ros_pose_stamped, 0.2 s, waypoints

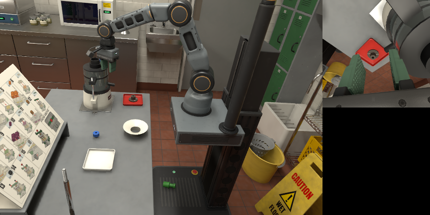R 511 -100 1068, -1 0 -100, 84 -54 -1, 39. Base. Camera 356 991 1555, -10 -84 -54, -99 6 9
pose: {position: {x: 0.5107, y: -0.1001, z: 1.0682}, orientation: {x: -0.879, y: -0.477, z: 0.004, w: 0.001}}
gripper: {position: 0.0391}
base: {forward: 0.0000, left: 0.0000, turn_left: 0.000}

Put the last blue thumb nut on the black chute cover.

pose: {position: {x: 0.5073, y: -0.0743, z: 1.0521}, orientation: {x: -0.740, y: -0.673, z: 0.003, w: 0.003}}
